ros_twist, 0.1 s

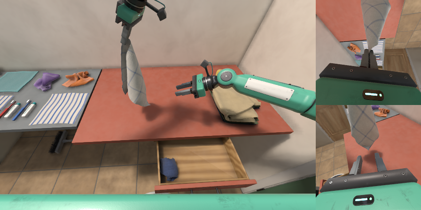R 597 -102 1031, 17 87 -46, 98 -20 0, 37. L 641 125 1248, 13 43 -89, -96 28 -1, 2. Base. Head 0 48. Camera 135 -2 1443, 67 0 -75, 0 -100 0

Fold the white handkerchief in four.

right_twist: {linear: {x: -0.006, y: 0.045, z: 0.000}, angular: {x: 0.06, y: 0.03, z: 0.08}}
right_gripper: {position: 0.037}
left_twist: {linear: {x: -0.013, y: 0.001, z: 0.003}, angular: {x: -0.08, y: 0.01, z: 0.62}}
left_gripper: {position: 0.000}
cmd_vel: {linear: {x: 0.000, y: 0.000}, angular: {z: 0.00}}
head: {pan: 0.00, tilt: 0.00}
